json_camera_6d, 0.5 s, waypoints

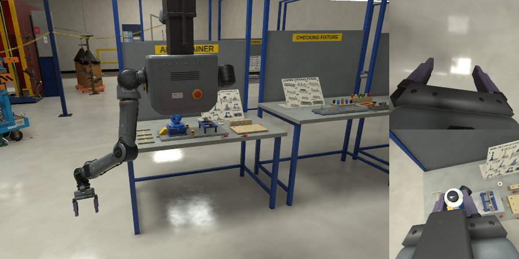R -158 -483 1931, -17 47 87, 97 -10 24, 40. L -585 449 1433, 16 98 -10, -98 15 -14, 94. Base. Camera 1456, -2 -95 -31
{"right": {"position": [-0.158, -0.483, 1.931], "rotation": [-0.194, -0.879, 0.435, 0.967, -0.097, 0.237], "gripper": 0.040}, "left": {"position": [-0.585, 0.449, 1.433], "rotation": [0.125, -0.120, -0.985, -0.979, 0.149, -0.142], "gripper": 0.094}, "base": [0.000, 0.000, 0.000]}

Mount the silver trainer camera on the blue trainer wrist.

{"right": {"position": [-0.159, -0.468, 1.937], "rotation": [-0.197, -0.879, 0.434, 0.967, -0.100, 0.236], "gripper": 0.001}, "left": {"position": [-0.585, 0.449, 1.434], "rotation": [0.125, -0.120, -0.985, -0.979, 0.149, -0.142], "gripper": 0.094}, "base": [0.000, 0.000, 0.000]}
